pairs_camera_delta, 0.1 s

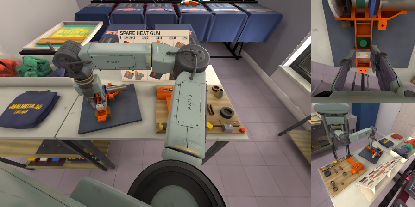R -265 -2 572, -3 58 81, 97 -19 18, 36. Base. Head 20 50. Camera 535, 0 -64 -77

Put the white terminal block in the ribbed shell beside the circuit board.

position x=+0 y=+4 z=+4 grip=-4 | base forward=+0 left=+0 turn_left=+0.0
